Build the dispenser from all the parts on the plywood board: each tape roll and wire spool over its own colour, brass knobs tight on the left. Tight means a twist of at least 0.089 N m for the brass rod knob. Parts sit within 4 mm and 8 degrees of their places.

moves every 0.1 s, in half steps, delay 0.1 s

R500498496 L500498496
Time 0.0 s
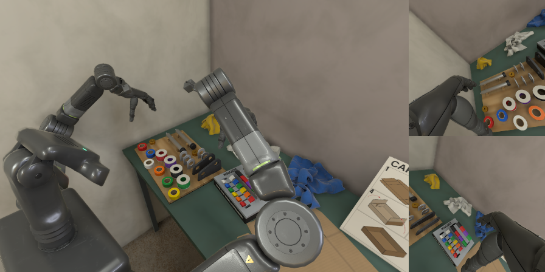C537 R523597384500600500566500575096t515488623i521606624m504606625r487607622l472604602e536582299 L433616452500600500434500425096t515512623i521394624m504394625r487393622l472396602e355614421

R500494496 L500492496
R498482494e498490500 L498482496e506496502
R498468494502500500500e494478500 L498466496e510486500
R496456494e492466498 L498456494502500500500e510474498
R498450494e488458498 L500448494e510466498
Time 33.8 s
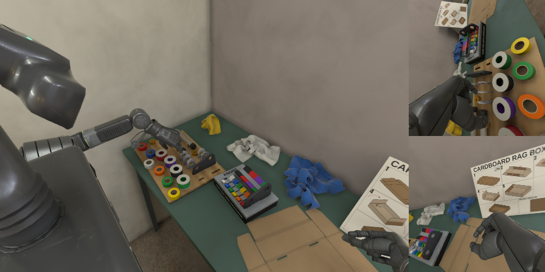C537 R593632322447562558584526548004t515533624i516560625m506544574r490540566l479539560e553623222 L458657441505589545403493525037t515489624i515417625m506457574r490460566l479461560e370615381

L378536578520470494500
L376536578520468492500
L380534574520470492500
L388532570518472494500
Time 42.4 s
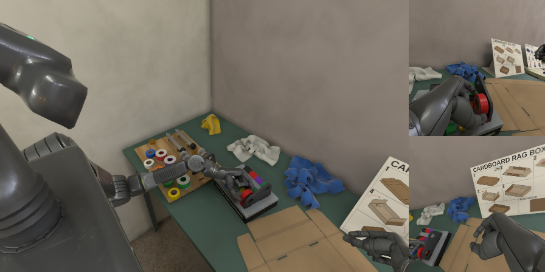C537 R593632322447562558584526548004t515533624i516560625m506544574r490540566l479539560e553623222 L539664379550562440415520451028t515483624i515425625m506455563r490458556l478458551e421647371

L500508496
L498504498
hold
hold
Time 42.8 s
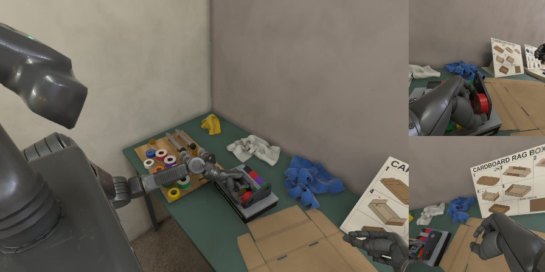C537 R593632322447562558584526548004t515533624i516560625m506544574r490540566l479539560e553623222 L539665379550562439415521451028t515483624i515425626m506455563r490458556l478458551e421648370

L498500500
Lt502486498i501513498r500499500
L498500500500500498500t500495500i500504500
L498500500502500496500t500501500i500499500r500501500
Li500499500r500501500
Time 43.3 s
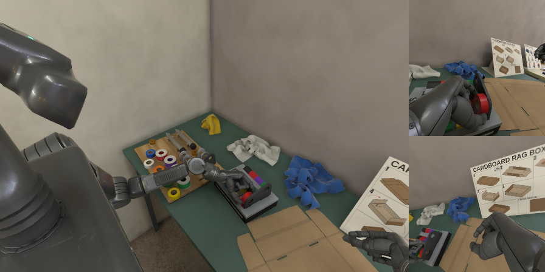C537 R593632322447562558584526548004t515533624i516560625m506544574r490540566l479539560e553623222 L539665379551561440416522451030t515484625i515424626m506455563r490458556l478458551e421648370

L498498500502500496500t499502500i500499500
L498498500t499502500i500498500
L496494502t499506500i500494500m500501502r500500501l500501501
L490480510502500502500m500501506r500501504l501503503
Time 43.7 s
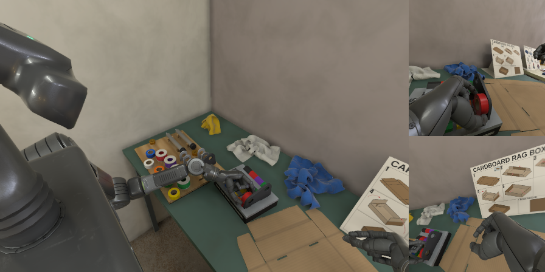C537 R593632322447562558584526548004t515533624i516560625m506544574r490540566l479539560e553623222 L539665379552561440416523451034t515487625i515421626m506455563r490458556l478458551e421648369

L480460524t500503500m500502507r500501507l500501504
L460440546508498510500m500501507r500501506l500501503
L438432566514494518500t500499500m500500506r500500504l501500505
L416442584518492524500r500500502l501501504
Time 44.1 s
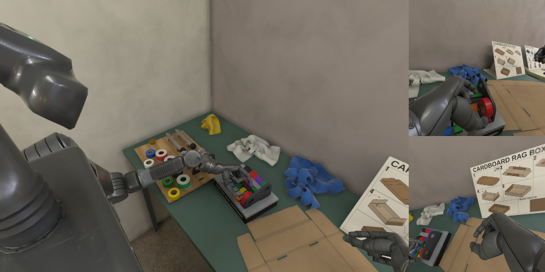C537 R593632322447562558584526548004t515533624i516560625m506544574r490540566l479539560e553623222 L532656387549567444415521451038t515490624i515417626m506457572r490460563l478460556e416643377

L404462590518494526500t500499500r500500502l501500504
L398478596518494524500r500500502l500500502
L396486598518496524500e436448540
L396494598516496522500r500500501
